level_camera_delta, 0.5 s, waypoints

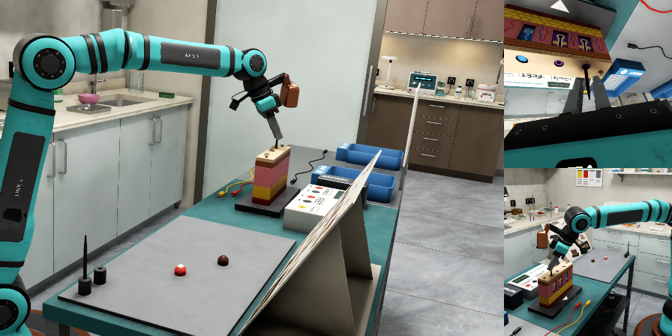R 104 283 1515, 48 88 8, -16 0 99, 19. Camera 480, 2 25 97, 100 -10 0

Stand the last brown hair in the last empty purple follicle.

R472409447500502500503
